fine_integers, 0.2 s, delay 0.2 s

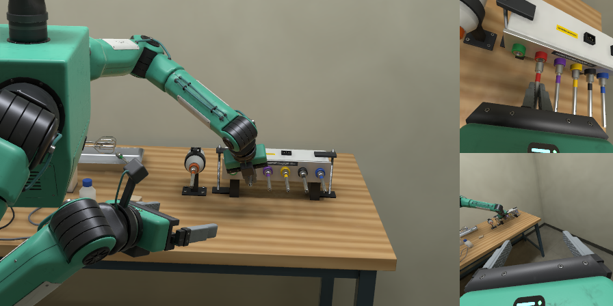R 347 -358 372, 63 74 -24, 76 -65 -1, 110. L 537 504 100, 22 55 -81, 97 -5 22, 9. Base. Camera 349 -1461 883, 6 94 -34, 100 -5 4
34677,-35763,37207,-19468,-8801,-15073,11000,53668,50371,10043,-19489,-19752,-8324,911,0,0,0

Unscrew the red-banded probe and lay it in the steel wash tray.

34687,-35773,37196,-19464,-8797,-15084,11000,53482,50327,10133,-19157,-21600,-11934,469,6,-3,1
